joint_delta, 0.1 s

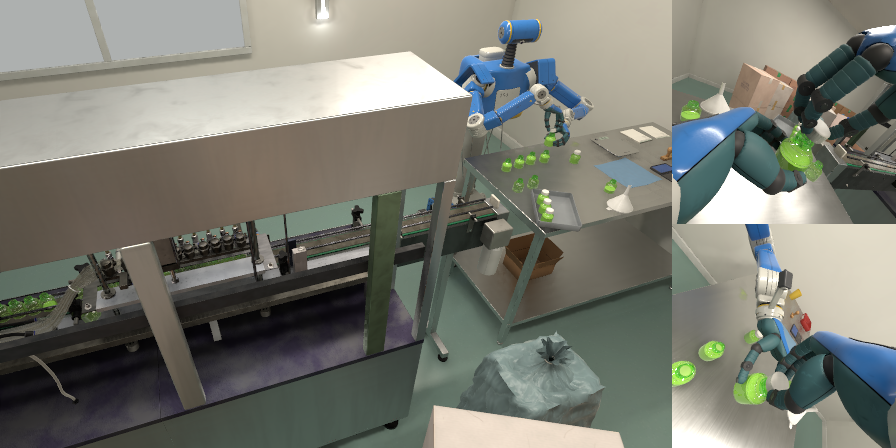R joints 62 39 -31 114 77 -83 -17, 509 4 1151, 30 2 -96, 6 100 4, 26, tips 15 25 124, 21 66 126, 4 66 125. L joints 30 55 -40 130 26 -35 114, 519 13 1084, 12 -93 -34, -99 -12 -1, 42, tips 17 -16 124, 22 -73 125, 5 -73 125. Torso joints 653. Base. Camera 2154 -1718 2236, -73 25 -63, 32 95 0

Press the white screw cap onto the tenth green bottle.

R488500497505492509497485t502514496i500491498m500496499 L500500500500500500500485t502468492i499524493m499508498 B500500500
